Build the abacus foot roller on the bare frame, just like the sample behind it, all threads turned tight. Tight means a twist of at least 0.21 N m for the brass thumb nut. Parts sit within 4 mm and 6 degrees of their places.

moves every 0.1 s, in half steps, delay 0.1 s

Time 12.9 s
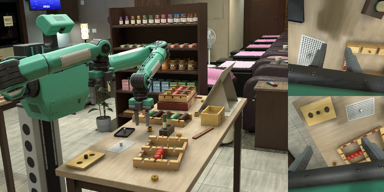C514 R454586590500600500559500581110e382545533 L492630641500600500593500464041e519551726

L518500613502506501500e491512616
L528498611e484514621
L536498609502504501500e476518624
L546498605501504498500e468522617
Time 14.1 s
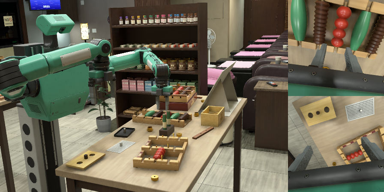C514 R454586590500600500559500581110e382545533 L522632704499600500590501456041e496567792

L518522530501502498500
L505510512
hold
hold
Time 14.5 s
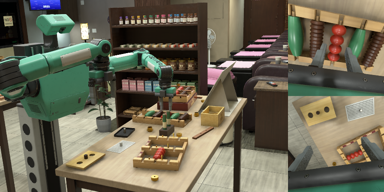C514 R454586590500600500559500581110e382545533 L525635708499600501589501455041e493569795

L498498499500500500500
hold
hold
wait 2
L496498495
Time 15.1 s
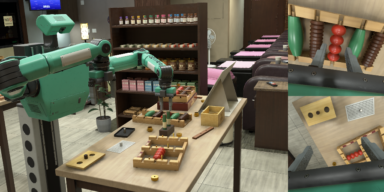C514 R454586590500600500559500581110e382545533 L525635708499600501589501455041e493569794

hold
hold
L496496500
hold
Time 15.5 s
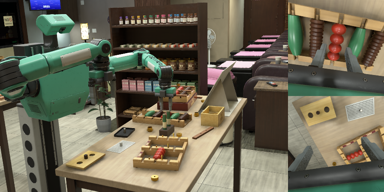C514 R454586590500600500559500581110e382545533 L524635708499600501589501455041e494569794

L497498501
L498508499
L496520498
L496528498
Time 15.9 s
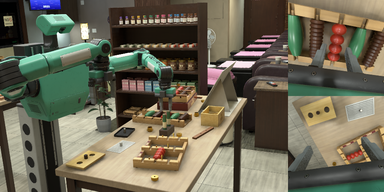C514 R454586590500600500559500581110e382545533 L524637708499600501589501455041e494569794

L496532498e507496492
L498530499e508496493
L498522499498502499500e504496493
L496514500e504502497
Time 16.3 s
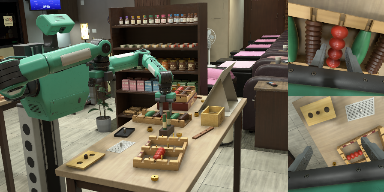C514 R454586590500600500559500581110e382545533 L524644707499600500589501454041e495569793

L498502499500500500500e503504499
Le504500497
hold
L496498500500500500460
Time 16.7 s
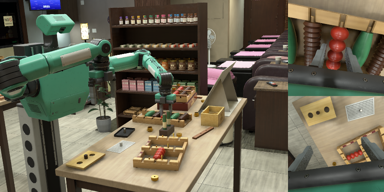C514 R454586590500600500559500581110e382545533 L524644707499600500589501454041e495569793

hold
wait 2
L497494501
L497476501
L495454497
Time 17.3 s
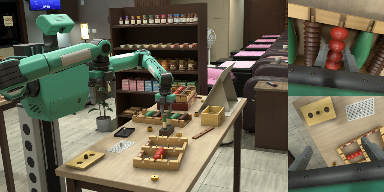C514 R454586590500600500559500581110e382545533 L524644708499600500589501454033e495569793

L484434480500498500500
L471428461500496500500
L453446436501496498500e536464456
L440472417500496500500
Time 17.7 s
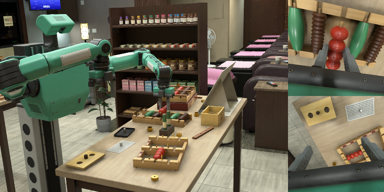C514 R454586590500600500559500581110e382545533 L520631702499600500590501456033e498565789

L433490409500496500500
L431498410499494502500
L434498407498494499500e553468403
L440498406498496499500e549464393
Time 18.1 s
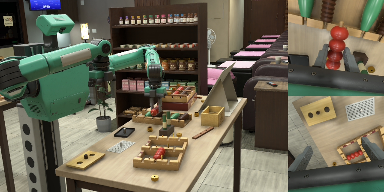C514 R454586590500600500559500581110e382545533 L507629683499600501591501460033e509558772

L450498400497496501500
L459498396499494502500
L475498391
L490498390498496499500e524486376
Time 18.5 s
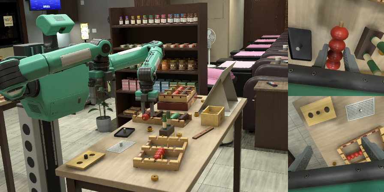C514 R454586590500600500559500581110e382545533 L497629662500600501593501463033e517553746

L506498392498494499500e516488388
L519498394498494499500e509494396
L533498397498496499500e503500402
L545496401498496499500
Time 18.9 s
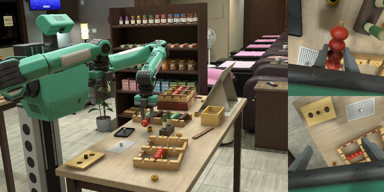C514 R454586590500600500559500581110e382545533 L500629639500600501594501466033e519551724

L550496404498494499500
L552498405498494499500
L552504408498496499500e490516410
L551510414500496500500
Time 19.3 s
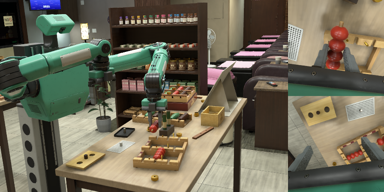C514 R454586590500600500559500581110e382545533 L510629618500600501595501470033e518554705

L540522435498496499500
L526532462499496497500
L512524486
hold
